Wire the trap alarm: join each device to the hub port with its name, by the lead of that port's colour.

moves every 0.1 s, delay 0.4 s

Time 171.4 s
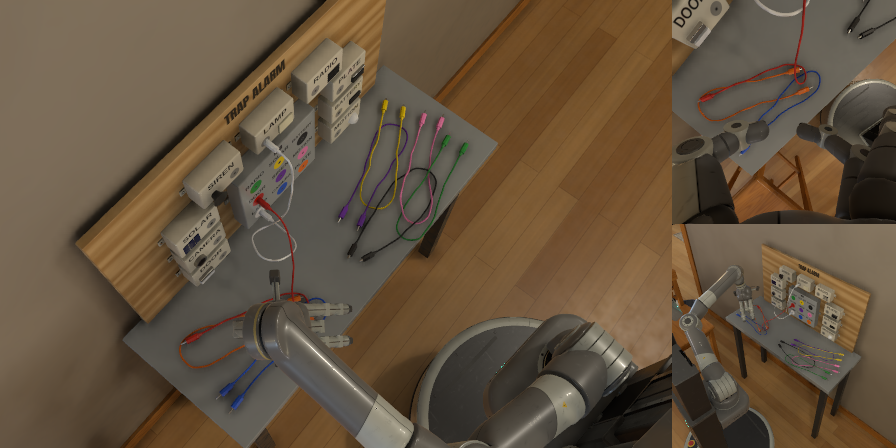C567 R482832334500597523600500499033t500470657i530624657m500525660r470623659e562800266

R457525501487528509500t500504500i500501500m500499500r500502498e483524531
R456525503489527509500t500502499i500499500m500496499r500501499
R456526506491523509500t500505498i500497502m500491497r500498502
R460524509494519508500t500501501i500502498m500502501r500503497
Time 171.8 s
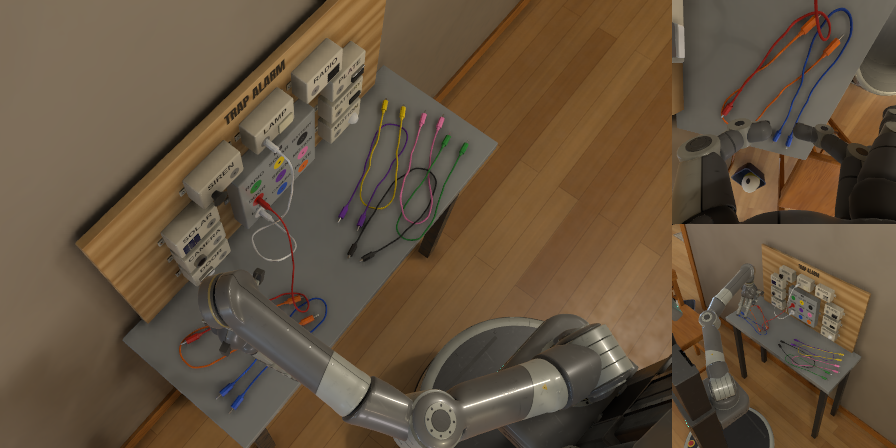C567 R464843332500600498590499456025t500473658i530624657m500521660r470623659e548805287

R468518509496513506500i500505496m500505502
R476512508498508505500i500505496r500504496
R487506505i500504496r500504496
hold
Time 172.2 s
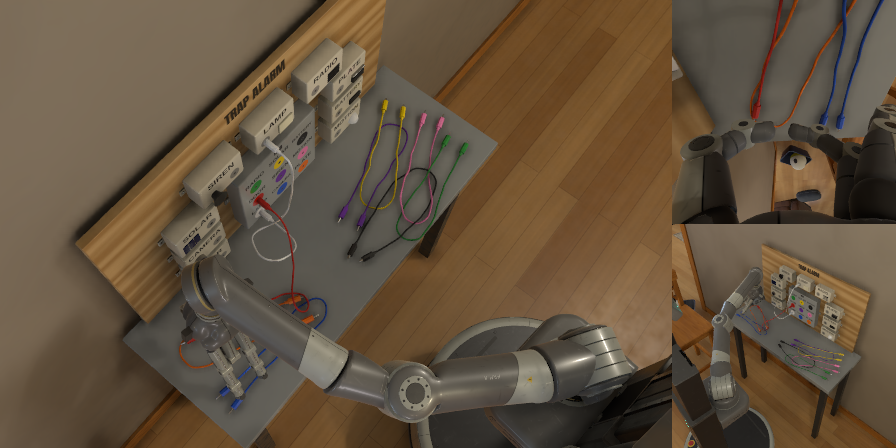C567 R445854333487598486567499426012t500478656i530618663m500513657r470621660e541816302

Ri500502498r500503497
Ri500505496
R499500500
Ri500502498
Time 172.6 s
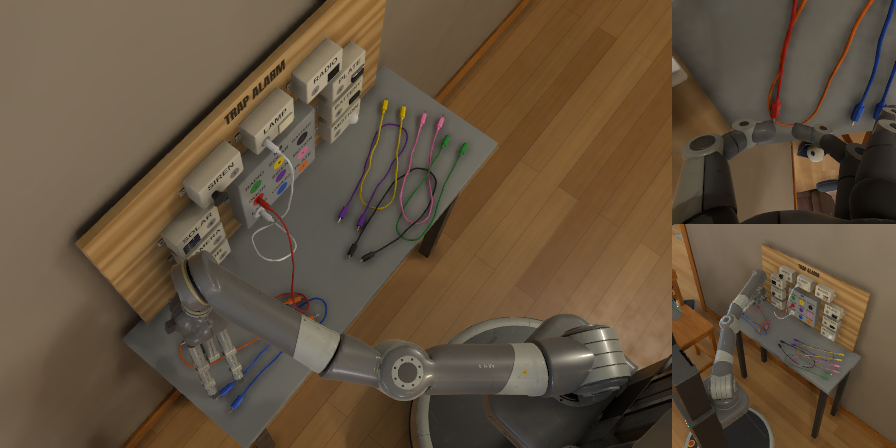C567 R437858335481597486559499419019t500478658i530622659m500520660r470622660e539819313

Rr500503497
hold
R500500501
R499505503r500503497
